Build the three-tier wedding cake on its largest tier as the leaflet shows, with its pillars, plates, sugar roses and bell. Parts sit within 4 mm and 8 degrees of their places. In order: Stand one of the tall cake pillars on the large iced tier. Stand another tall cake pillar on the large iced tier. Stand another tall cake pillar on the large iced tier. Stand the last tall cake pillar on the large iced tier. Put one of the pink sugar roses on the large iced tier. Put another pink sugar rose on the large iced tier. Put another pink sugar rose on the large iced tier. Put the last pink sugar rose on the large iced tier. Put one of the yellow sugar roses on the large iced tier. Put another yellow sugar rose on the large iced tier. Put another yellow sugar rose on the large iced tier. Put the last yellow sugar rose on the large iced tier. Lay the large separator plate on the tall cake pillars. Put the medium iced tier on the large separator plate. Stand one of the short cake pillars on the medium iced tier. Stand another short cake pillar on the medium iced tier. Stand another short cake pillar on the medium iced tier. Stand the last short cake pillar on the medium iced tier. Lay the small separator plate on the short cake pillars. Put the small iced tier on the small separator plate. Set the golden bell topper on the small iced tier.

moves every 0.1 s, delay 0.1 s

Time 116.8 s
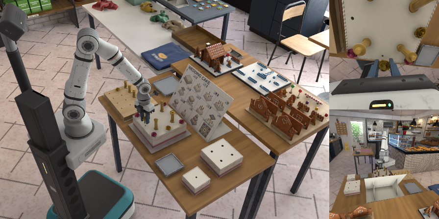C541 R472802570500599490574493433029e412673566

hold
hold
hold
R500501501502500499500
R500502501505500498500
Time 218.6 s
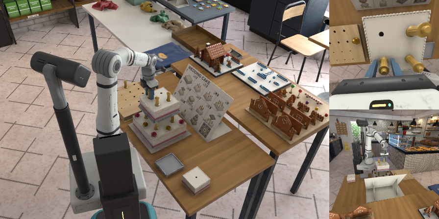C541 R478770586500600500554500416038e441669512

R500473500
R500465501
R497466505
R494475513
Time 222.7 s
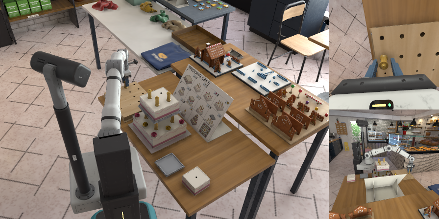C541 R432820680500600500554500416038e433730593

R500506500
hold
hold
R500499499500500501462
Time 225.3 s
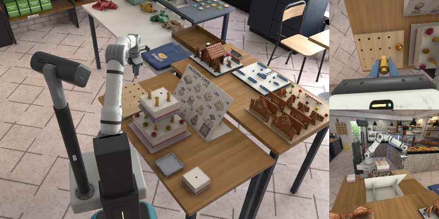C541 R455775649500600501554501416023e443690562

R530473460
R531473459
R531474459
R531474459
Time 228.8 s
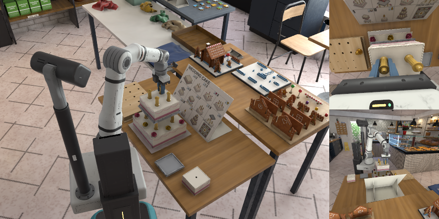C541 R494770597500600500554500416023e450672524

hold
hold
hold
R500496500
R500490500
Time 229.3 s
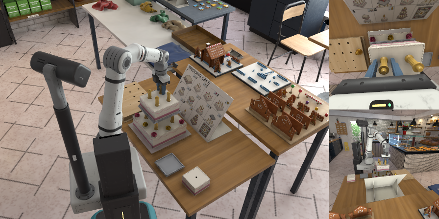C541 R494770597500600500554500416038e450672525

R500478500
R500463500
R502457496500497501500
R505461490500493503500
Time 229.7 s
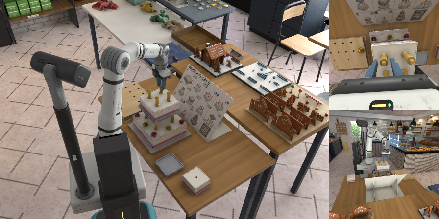C541 R494759597500600501555501416038e448671522

R509473485500491505486
R510486483500491505500
R512498478501490505500
R517506469501487507500
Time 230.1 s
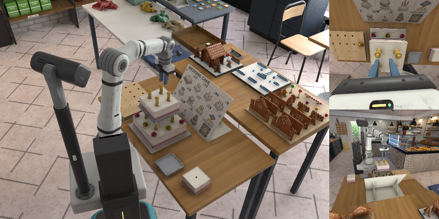C541 R497749590493600501565505424024e447670517

R524511462501485508500
R531514460501485507500
R536515463500486507500
R541515467500486507500
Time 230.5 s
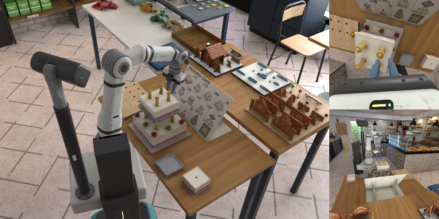C541 R508754575483598501578515439024e450670515

R546515473501485507500
R549514478501484507500
R550513481501484507500
R552513484501484507500
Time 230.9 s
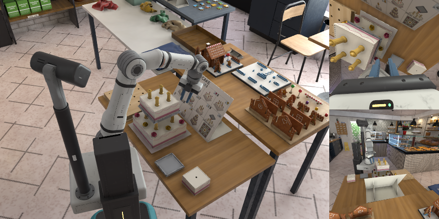C541 R527760564472596498587525458024e465674519

R547518483501484508500
R537525481501483508500
R524530480501484507500
R512529482501486506500
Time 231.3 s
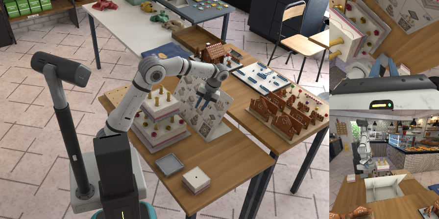C541 R545768556462592493591536480024e485684523

R502529482500487506500
R496531482501486507500
R491535480501485507500
R487539477501483508500
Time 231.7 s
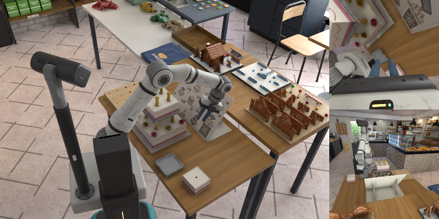C541 R545781549455588486589545499024e493690524

R482542476501483508500
R478544476502483508500
R475544476502483508500
R474544476501483508500
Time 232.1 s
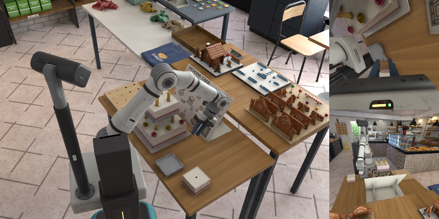C541 R537799539449583477581555521024e497694525

R473543476501484508500
R472542477501485508500
R474537480501488506500
R480529486501492503500
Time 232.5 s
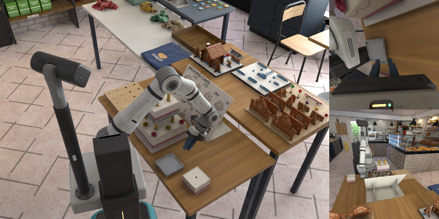C541 R526817529446577466567563539024e502699527

R487518491501496501500
R493509495
R498503498
R499501500
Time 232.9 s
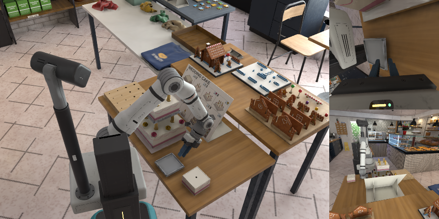C541 R521824525447577464563564543024e505701528

hold
R500500500
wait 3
R499503500500500500497
R497506501
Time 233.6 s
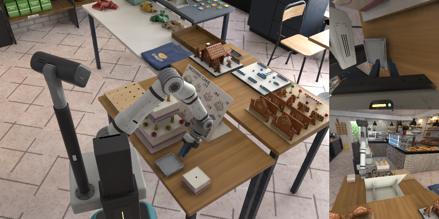C541 R521824525447577464564564543024e505701527

R495511500
R493513499500501500500
R492513497
R493511496
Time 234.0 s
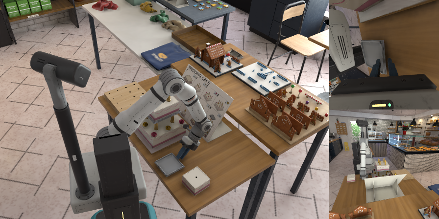C541 R518829525446577464564564543021e506703528

R495507497
R497504498
hold
R497504498500500501480
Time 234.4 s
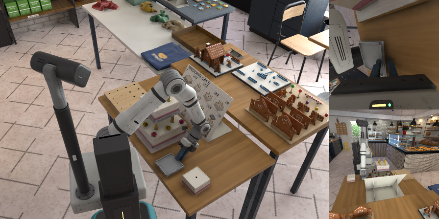C541 R517831524447577465564564543020e507704528

hold
hold
R499502499499500500500
hold
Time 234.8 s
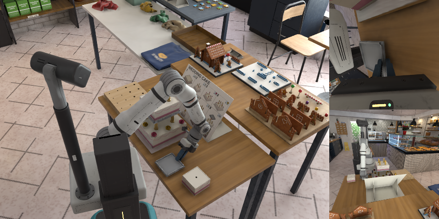C541 R517831524446576465564564543011e507705528

hold
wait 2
R500496500
R499487500500501500500
R499471501500506500500
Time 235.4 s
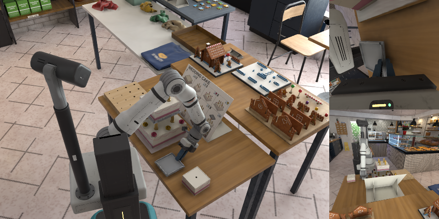C541 R517831524446576464564564542011e507704528

R499458502500512500500
R498450502500516500500
R497447503500519500500
R496447504500520501500
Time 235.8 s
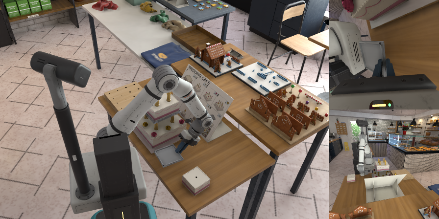C541 R516813525441577475571564530011e499695523

R495448504500520501500
R494450505500519501500
R493452506500519501500
R492456506500518501500
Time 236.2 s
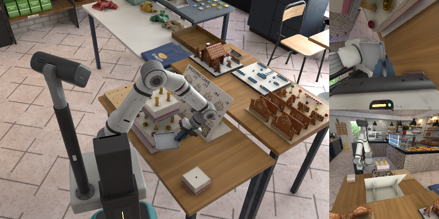C541 R514791527437577493576564509011e487684514

R492461506500517501500
R491466506500514500500
R489467507500512500500
R482464511500513501500
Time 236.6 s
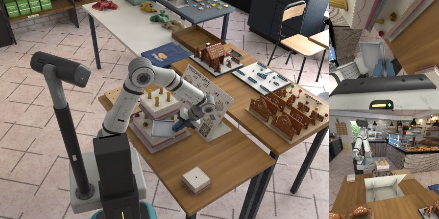C541 R510775529437577507577564492011e475677509

R475460515500516501500
R468463520500518500500
R466468524500519500500
R471471530500519501500
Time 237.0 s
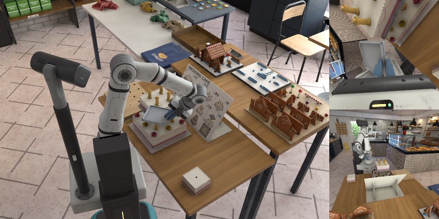C541 R499760536440577522573564474011e458671505

R481472535501519501500
R492472541501520501500
R501472544501520500500
R508475543501519500500
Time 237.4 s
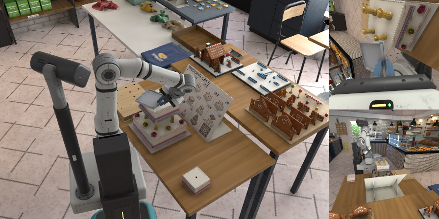C541 R492748552448577537562564455011e442668502

R512480539501519500500
R511488530501516500500
R508494522501512500500
R507501519501510500500
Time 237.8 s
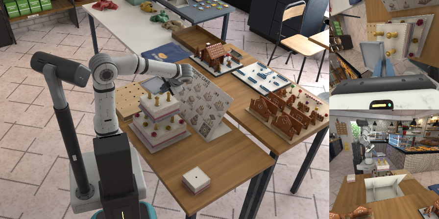C541 R496741566459577549549564441011e439668502

R507508519500509500500
R505517513500507500500
R502521505
R501516500
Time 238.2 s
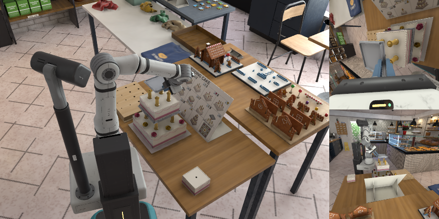C541 R498746572464577553542564436011e440668503

R501507499500501500500
R500502500
R500501500
hold
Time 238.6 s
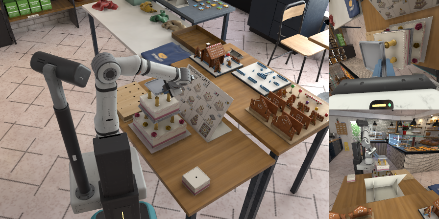C541 R498749572465577554542564436011e442668503

R500500500
hold
hold
R500504501
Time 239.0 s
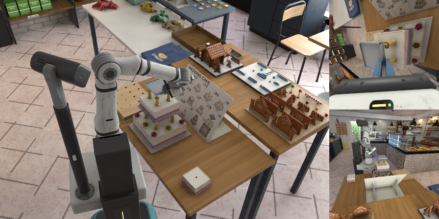C541 R498749572465577554542564436011e442668503

R500509502
R500512502500499500500
R499513501
R499512500
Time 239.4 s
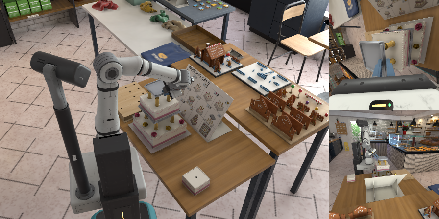C541 R498753573464577553542564436011e443668504

R500509500
R500505500
hold
hold
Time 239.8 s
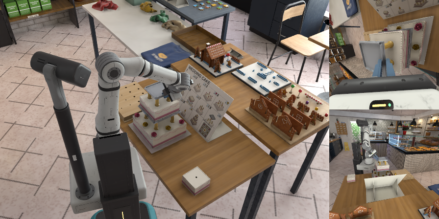C541 R498756573464577553542564436011e445669505

hold
R500500500499500500513
hold
hold
hold
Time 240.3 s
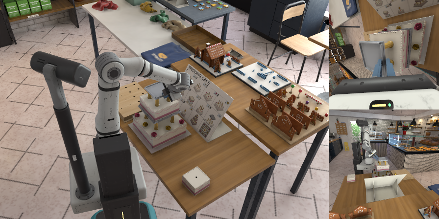C541 R498756573464577553542564436016e445669505

hold
hold
R502497498
R504492495
R507488487
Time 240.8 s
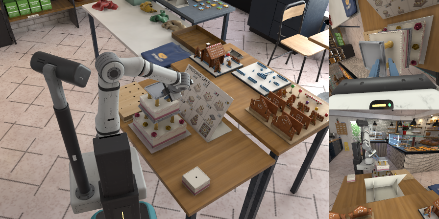C541 R498756573464577553542564435024e445669505

R508487478499500499500
R508494467496500497500
R506506457493499495500
R503518450492499494540
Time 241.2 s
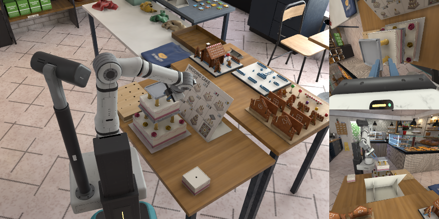C541 R502752564466579551543561434024e442668503

R502525448491499494540
R501528448490499494540
R502530449490499494540
R504531449491499494540
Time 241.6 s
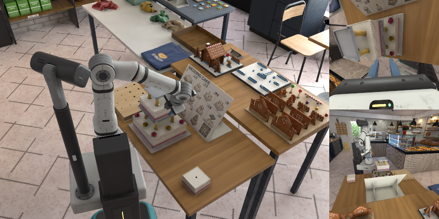C541 R503761543472587541549550428034e438668501

R508532450491499494540
R514533452491499494540
R520533454490499494540
R524533456490499494540
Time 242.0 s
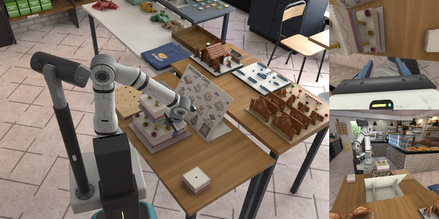C541 R506774522480593531553537423070e440668501

R529532459491499494500
R533531461491499494500
R536531464491499493500
R538532466490499492500
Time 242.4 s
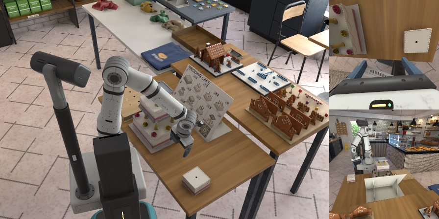C541 R517787505487597518556523420106e454670499

R538533467489499492500
R536535470490499493500
R531539474493500494500
R522538482496500496500
